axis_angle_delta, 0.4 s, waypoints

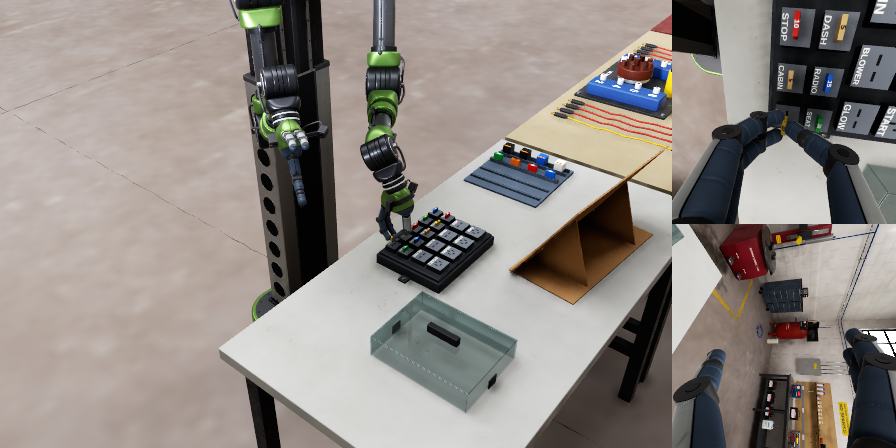R 504 -470 1258, 85 -49 -17, 15 -8 99, 126, tips 0 -75 146, 12 74 147, -12 74 147. L 463 -147 908, -11 -1 -99, 99 9 -11, 0, tips 0 9 145, 12 -8 147, -12 -8 146. Base. Camera 1425 -1189 1966, -61 54 -58, 68 73 -4

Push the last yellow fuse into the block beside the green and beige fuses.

right position: 0.0 0.0 0.0; rotation: -0.47 0.87 0.17 0.1; thumb: 0.0 0.0 0.0; index: 0.0 0.0 0.0; middle: 0.0 0.0 0.0
left position: 0.0 0.0 -0.3; rotation: -0.82 -0.38 0.42 0.3; thumb: 0.0 -1.2 -0.6; index: 0.0 1.0 -0.5; middle: 0.0 1.0 -0.5
base: 0.0 0.0 0.0
